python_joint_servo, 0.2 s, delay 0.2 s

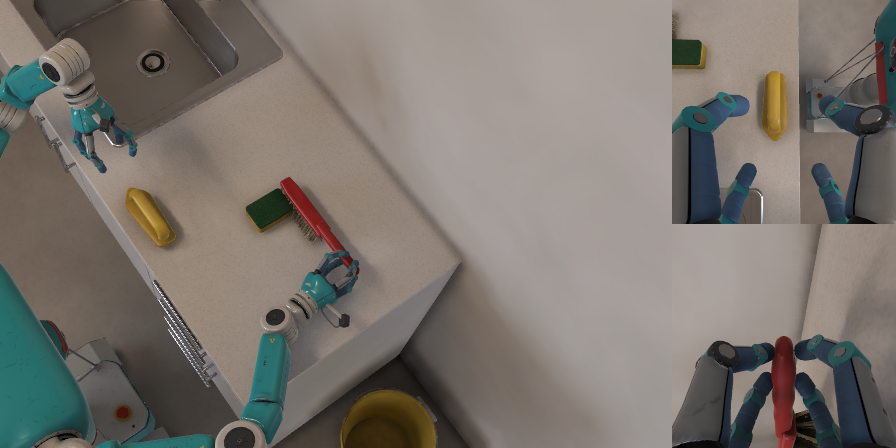R joints 94 56 -95 85 -8 -39 -23, 754 -223 70, 99 16 -5, -14 64 -76, 27, tips 0 -19 122, 21 0 122, 0 21 122, -20 0 122. L joints 95 57 -25 85 -63 113 -67, 441 199 249, 0 -53 -85, -70 -60 38, 80, tips 0 47 123, 46 0 123, 0 -46 123, -47 0 123. Torso joints 296. Camera 222 -621 1775, 30 26 -92, 80 -59 9
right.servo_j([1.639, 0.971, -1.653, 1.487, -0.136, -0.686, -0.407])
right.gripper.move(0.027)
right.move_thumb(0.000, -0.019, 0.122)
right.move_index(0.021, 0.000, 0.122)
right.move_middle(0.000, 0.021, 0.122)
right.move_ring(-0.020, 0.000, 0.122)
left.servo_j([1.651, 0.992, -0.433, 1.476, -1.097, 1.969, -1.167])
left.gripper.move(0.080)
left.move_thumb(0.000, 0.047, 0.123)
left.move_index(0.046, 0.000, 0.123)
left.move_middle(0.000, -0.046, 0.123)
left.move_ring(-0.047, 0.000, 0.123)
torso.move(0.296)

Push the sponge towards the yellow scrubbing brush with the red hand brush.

right.servo_j([1.663, 1.118, -1.693, 1.828, -0.141, -0.876, -0.395])
right.gripper.move(0.012)
right.move_thumb(0.000, 0.003, 0.107)
right.move_index(-0.012, 0.002, 0.101)
right.move_middle(0.000, -0.014, 0.097)
right.move_ring(0.014, 0.002, 0.098)
left.move_thumb(0.000, 0.046, 0.123)
left.move_middle(0.000, -0.047, 0.123)
